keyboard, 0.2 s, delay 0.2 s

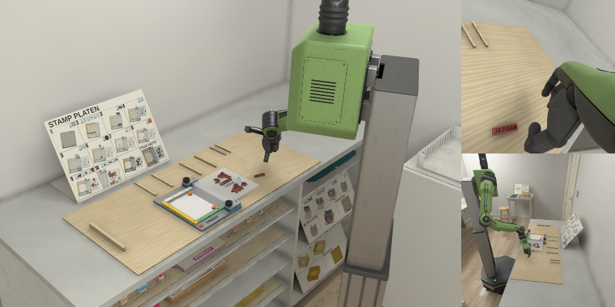R 152 992 1746, -3 100 0, 19 1 98, 30, tips 15 16 107, 16 79 107, 7 44 74, -10 40 65. Base. Camera 1067, 1 49 87, 100 -2 0

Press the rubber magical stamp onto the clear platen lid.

> d4 f2 s4 e10 j1
